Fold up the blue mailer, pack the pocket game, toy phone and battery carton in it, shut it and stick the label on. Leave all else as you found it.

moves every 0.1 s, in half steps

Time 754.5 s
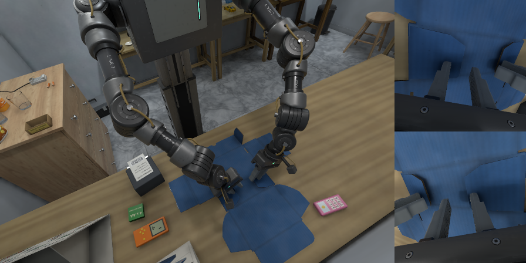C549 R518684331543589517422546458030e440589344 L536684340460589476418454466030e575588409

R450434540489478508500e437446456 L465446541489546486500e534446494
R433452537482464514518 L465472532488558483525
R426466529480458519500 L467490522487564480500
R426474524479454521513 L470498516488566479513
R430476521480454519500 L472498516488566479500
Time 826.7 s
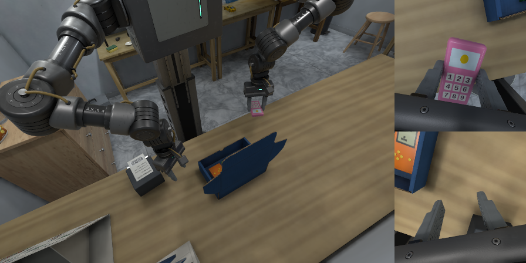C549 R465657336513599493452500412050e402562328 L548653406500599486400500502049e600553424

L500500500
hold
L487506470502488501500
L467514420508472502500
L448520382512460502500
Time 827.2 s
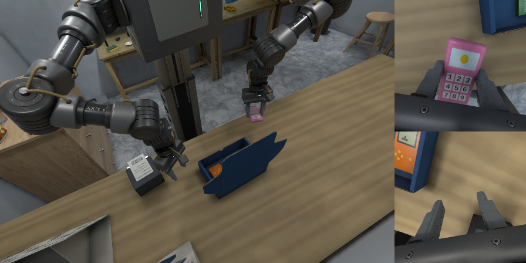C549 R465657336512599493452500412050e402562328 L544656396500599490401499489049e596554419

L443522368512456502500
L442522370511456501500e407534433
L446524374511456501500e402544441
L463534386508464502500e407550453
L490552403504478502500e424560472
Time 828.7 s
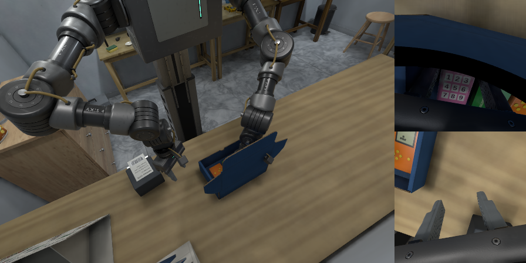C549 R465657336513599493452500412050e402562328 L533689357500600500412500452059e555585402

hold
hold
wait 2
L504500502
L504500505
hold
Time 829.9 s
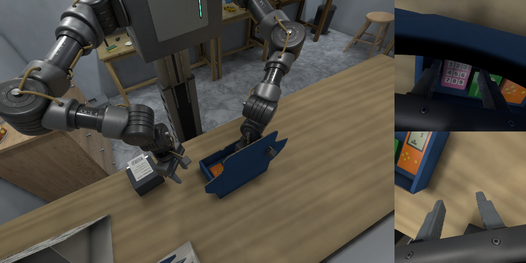C549 R470655331523597497470504405041e399562329 L533676358500600500412500452056e562579402

R547476460499444472500 L489382533500504500500
R545478461499444472500 L518412546491520504500
R547476460500444470494 L556438552480540507493
R547476460500444470500 L591458550473554508500
R548476463499444472500 L605464542469560510500e639468613
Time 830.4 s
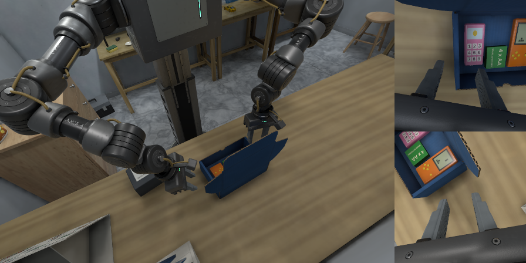C549 R481649321544589514520506402035e397561329 L544658369494599485402491480049e587566413

R546476462499444472500 L603466532469562510500e626472624
R540478465498448474500 L589470522469560510493e601480622
R524486477498466483500 L570474507469560510500e574486605
R507496492499488493500 L550480491469562510500e550494583
L535484478467562509500e529502555
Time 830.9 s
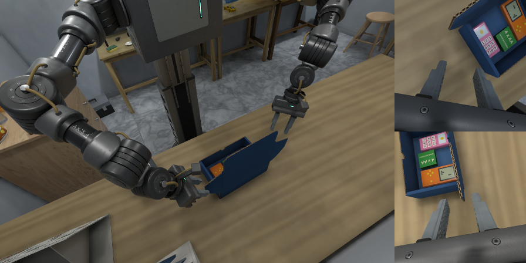C549 R488646315550582528549500413035e406560328 L563651371472591468408485537042e610561440

L524488470467562509493e515504531
R500500500 L515490465467560509500e504506509
L509492459467560509500e495508493
L504494456467560509500e485508473
L501494457469558510500
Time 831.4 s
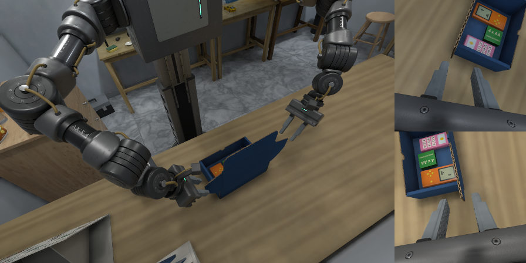C549 R488646315550582528548500413035e405560328 L566649362447578466442496581035e611562442

L499496472478538506500
L499498490
hold
hold
hold
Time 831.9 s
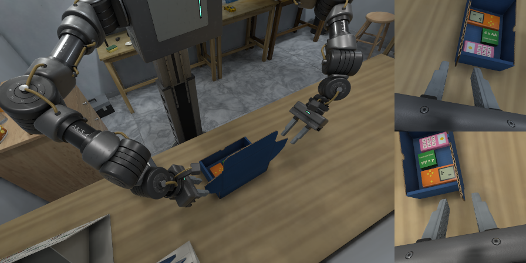C549 R488646316550582528548500413035e405560328 L566648359442574467451500587035e609563438

R510518506500500500493 L490514494500500500494
R521536512500500500487 L478526486502502501487
R526546515 L471534482
R525540512 L475532484
R517526511 L484520491
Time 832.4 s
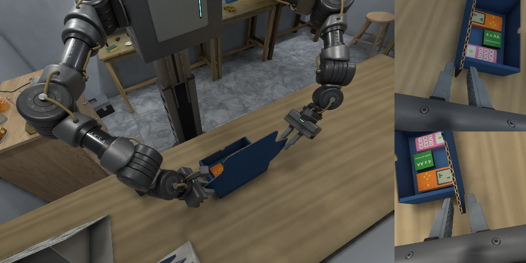C549 R493654318550582528549500413022e411565328 L561655356441574468452499588022e605568434

hold
L500498500
R500498500500500500478 L500500500498500499478
R498500499
L500500500
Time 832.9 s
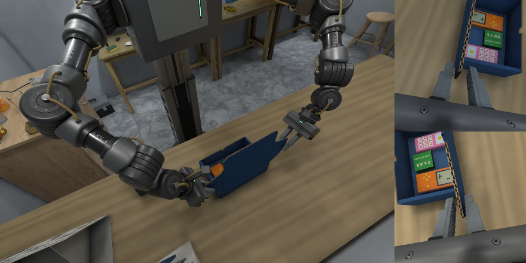C549 R493655318550582528548500413008e411566329 L561655356441574468452500588015e604568433

hold
hold
hold
hold
R500500500
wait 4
L498498499
hold
hold
R497502505500512500500e484498500 L495500504500488500500
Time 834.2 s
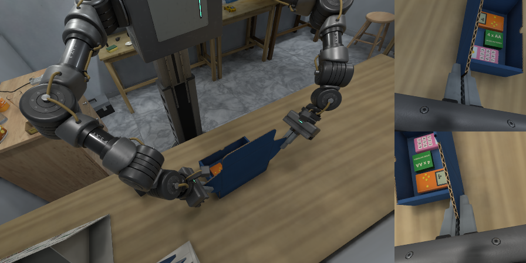C549 R493655318550582528548500413002e411566329 L561655356441574468452500588002e604568433

R497504510500526500500 L492502510500476500500
R495504518500542500500 L487504516500460500500
R495504522500554500500 L483502518502448501500
R495504525500562500500 L479502518501438503500e522524556
R499504527501566498500 L475502516501434503500
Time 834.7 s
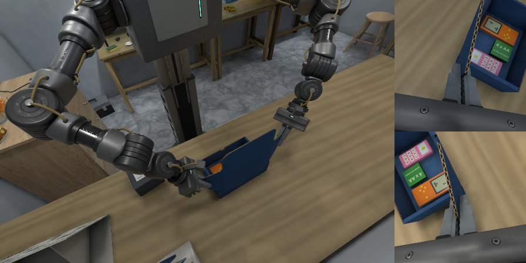C549 R492655322557582506513499401002e398570331 L558655359458575448423501564002e610573445

R502504529503568499500 L473502512501432503500
R504504530503568499500e500526509 L471502511501432503500
R508504527503568499500e519524503 L471502507501432503500
R511504526503566499500e543526501 L470502504501434503500
R514504524502566501500e564528499 L472504501502434501500
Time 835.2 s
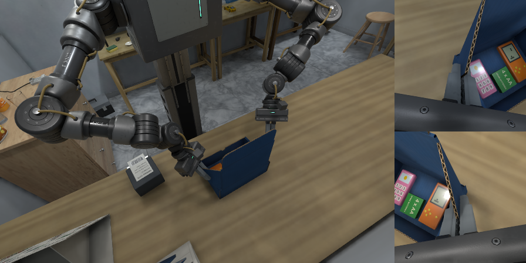C549 R493655329551582473453499412002e399577333 L551655362495574433400501509002e606582445

R515504522502562501500e584526501 L473504499502436501500
R517504519500556500500e593522501 L478504495500444500500
R516504516500550500500e599522507 L479504493500450500500e411592462
R516504513500544500500e596522512 L483504493498456499500e392620488
R515506510498536499500e589522517 L485504494496462498500e381632512
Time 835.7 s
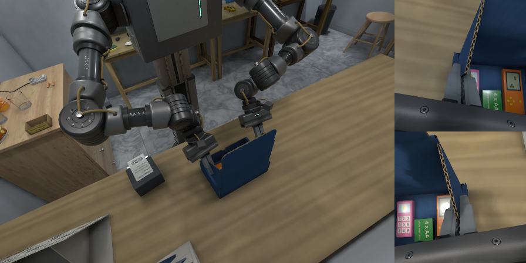C549 R497655333532581452417500444002e422583334 L545655361526574438408500461002e586602435

R508508511493524496500 L488506500491474495500e435566505
R500512512486510492500 L489510508483488493500e502476476
R495514513479502488500 L491514511479498488500e536422447
R494518515475500486500e480532512 L494518515475500486500e520414431
R493518517474500485500e492506502 L494518515474500485500e490432431
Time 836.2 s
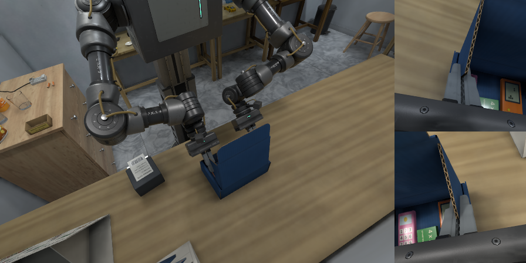C549 R497657336533570437412500453002e428590338 L543658363539561431413499450002e582599427

R489522519472500485500e532472492 L492520514472500485500e465454435
R489526517468500483500e575460496 L491524516469500481500e445478442
R492526514468500484500e588476510 L496526516468500480500
R493526512469500485500e583498523 L497526514469500481500
R493518508479500488500 L496518507477500487500
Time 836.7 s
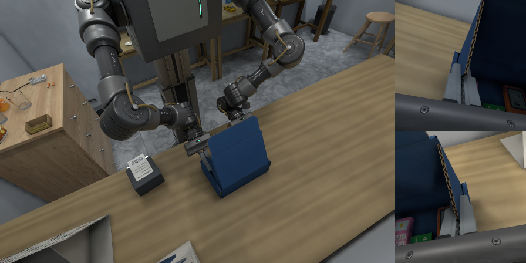C549 R495663340542544421412501453002e444585340 L541663366546533418413499451002e569593413

R494510503 L495508504
R496504500498500499500
hold
hold
hold
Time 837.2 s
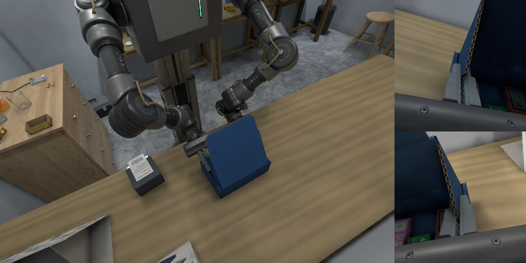C549 R495664341544539419412500452002e447585341 L541664366547527416413499451002e566595412

R498502499503502499516
hold
hold
R500500500500500500500
L500500500
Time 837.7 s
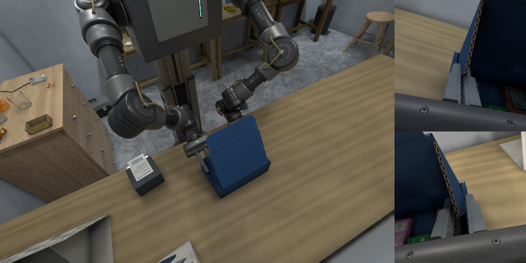C549 R495664340544539419412501453018e447586341 L541664366547528416413499451002e566595412

R491490520
R474476552500502500512
R441468552509506505500
R410464523522508514522
R413456493531494526500
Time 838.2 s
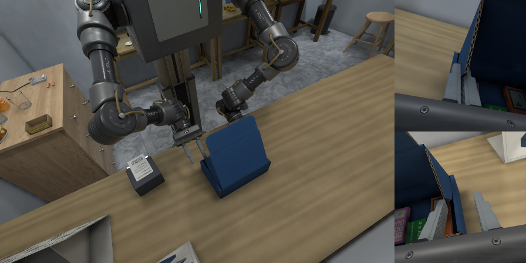C549 R481657348538550422410499456040e431589338 L541664366547528416413499451002e566594412

R446446482532468534504
R481446485525460530500
R501462494514468519500
R510480503508478511500e448486499
R512486502505482507500e430526519
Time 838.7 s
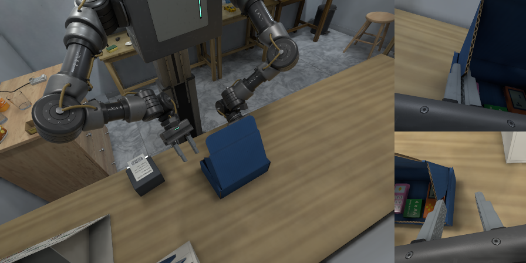C549 R478648346544569442426492434045e407574331 L541664366547528416413499451002e566594412

R510486499504484505500e430536523
R509484500504482505500e493500501 Le497496496
R506480497502484508500e546466482
R507480492503486511500e535464483
R508480490505482512506e499464490
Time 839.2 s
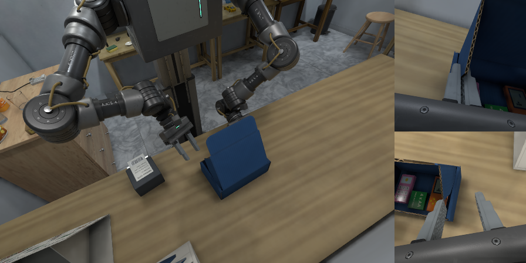C549 R480644346546574451437489423045e404574331 L541664366547528416413499451002e566594412

R514466492510462519500
R518448492515444527511 L497500501500500500500
R524436493518434533500
R528436495520432534506
R535440494521430532500
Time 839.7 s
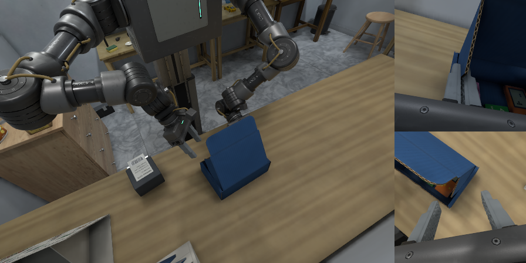C549 R485630344542590486485492401062e402555328 L541664366547528416413500451002e566594412

R546448496522430526500
R574468498525434516500e581462494
R604490503528438507500e611482497
R624510507530444500500 L500500500
R616520509528454495500
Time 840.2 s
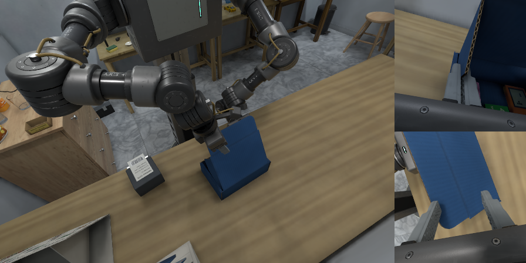C549 R508626344530591528539515409062e424547327 L541664366547528417413500451002e566594412

R566522516518474496500
R516520525
R483522532
R476530535
R479542534500500500500
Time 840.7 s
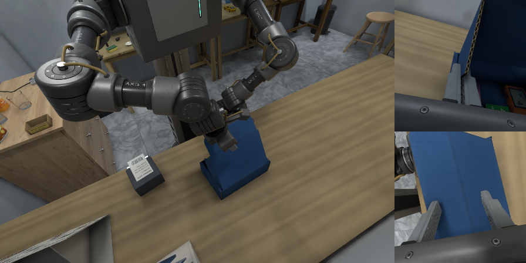C549 R511632351529589535546519413062e432553329 L541665367547527416413500451002e565594412

R484554530
R489560519
R494558506
R501552494
R505548487
